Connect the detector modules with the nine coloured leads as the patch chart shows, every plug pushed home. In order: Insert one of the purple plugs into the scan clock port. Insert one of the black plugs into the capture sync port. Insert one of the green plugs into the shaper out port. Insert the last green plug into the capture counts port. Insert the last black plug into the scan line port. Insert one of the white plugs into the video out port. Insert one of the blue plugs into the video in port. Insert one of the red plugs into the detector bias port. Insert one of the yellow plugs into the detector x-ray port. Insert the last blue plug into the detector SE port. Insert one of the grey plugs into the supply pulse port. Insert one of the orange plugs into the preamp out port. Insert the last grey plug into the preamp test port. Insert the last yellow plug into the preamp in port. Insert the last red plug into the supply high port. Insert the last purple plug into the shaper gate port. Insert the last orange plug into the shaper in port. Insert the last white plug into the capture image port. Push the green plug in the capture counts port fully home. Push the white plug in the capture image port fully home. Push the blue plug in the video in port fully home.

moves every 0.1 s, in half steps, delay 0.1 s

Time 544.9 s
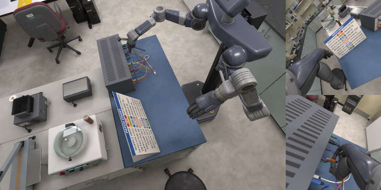C562 R438751487483596477481520596001t517535606i520555608m507545562r490544556l478542550e506701529 L546683325500600500596500526096t515512623i521394624m504394625r487393622l472396602e614695324

R487498496
R490498497
R492498500
R492498498
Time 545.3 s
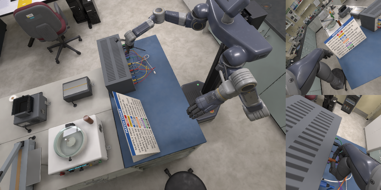C562 R434751486484596477483520597001t517535606i520556608m507545562r490544556l478542550e505701525 L546683325500600500596500526096t515512623i521394624m504394625r487393622l472396602e614695324

R491498495t502511495i501490494
R489500493t503513493i502488492
R490500491t504515492i503486491
R489500493t504516491i503485490
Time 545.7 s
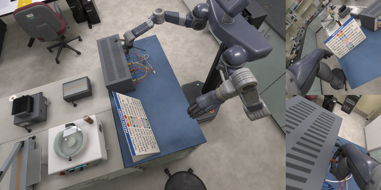C562 R433751486484596477483520597000t516535606i519556608m507545562r490544556l478542550e504701523 L546683325500600500596500526096t515512623i521394624m504394625r487393622l472396602e614695324

R488498492t505518490i504483489
R486498490i504483488
R484500489
R488500492
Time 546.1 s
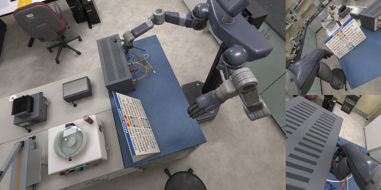C562 R432751485483596477484520597000t516536606i519556608m507545562r490544556l478542550e503701521 L546682325500600500596500526096t515512623i521394624m504394625r487393622l472396602e614695324

hold
hold
hold
R502498501
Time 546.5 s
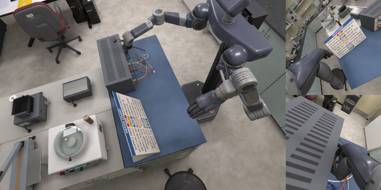C562 R431751485484596477484520597000t515536605i519556608m507545562r490544556l478542550e503701521 L546682325500600500596500526096t515512623i521394624m504394625r487393622l472396602e613695324

R509498507
R509500507
R507498504t503518489
hold
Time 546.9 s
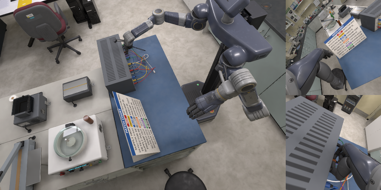C562 R432751485483596477483520596000t517535606i519556608m507545562r490544556l478542550e504701523 L546683324500600500596500527096t515512623i521394624m504394625r487393622l472396602e614695324

R505498504t502517491i503484490
Rt502513493i503488493
Rt501504498i501495498
Rt500499500i500501500
Rt500498500i500502500
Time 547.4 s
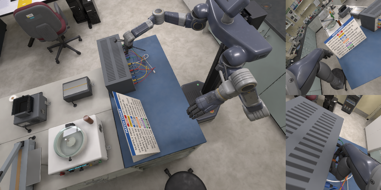C562 R432751485483596477483520596001t517535606i518556608m507545562r490544556l478542550e504701523 L546683324500600500596500527096t515512623i521394624m504394625r487393622l472396602e614695324

Rt500497500i500503499
Rt500496500i500504499
Rt500492501i499508500m500499505r500498503l501498502
Rt500495500i499507500m500498507r500499503l500498505
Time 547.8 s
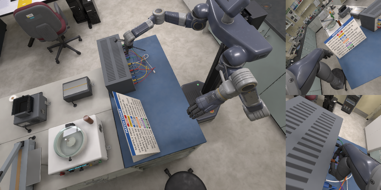C562 R433751486483596477483520597006t517531606i519559608m507545562r490544556l478542550e504701523 L546683325500600500596500526096t515512623i521394624m504394625r487393622l472396602e614695324

Rt500499500i499504500m500499508r500499505l500499504
Rm500500506r500499503l500499506
R504498501m500500505r500497504
R507492504r500498504l501499504
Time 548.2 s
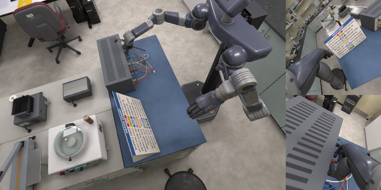C562 R432751486483596477483520597012t517527607i517566608m507544571r490542561l478540556e504701523 L546683325500600500596500526096t515512623i521394624m504394625r487393622l472396602e614695324

R513482506e502486507
R526470503500496500500e506482516
R537462500500490500500r500501502e513480528
R548466490502476501500
